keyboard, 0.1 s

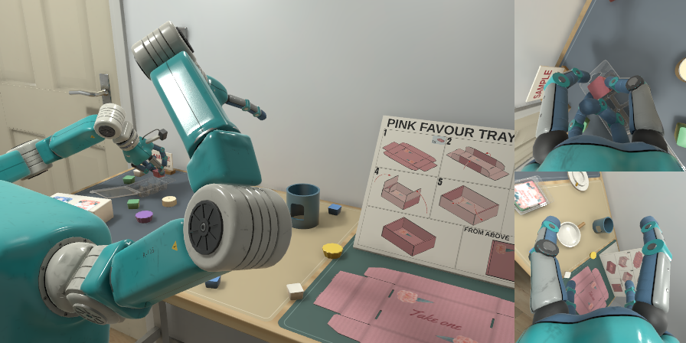R -66 229 853, 31 67 67, 95 -28 -15, 126, tips 0 -73 123, 72 0 123, 0 72 123, -72 0 123. L -291 483 1315, 40 80 45, 74 1 -68, 23, tips 0 18 122, 28 0 123, 0 -19 124, 17 0 79. Base. Camera 540, -1 35 94, 100 2 0

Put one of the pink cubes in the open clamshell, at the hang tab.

L> d1 f3 s1 x15
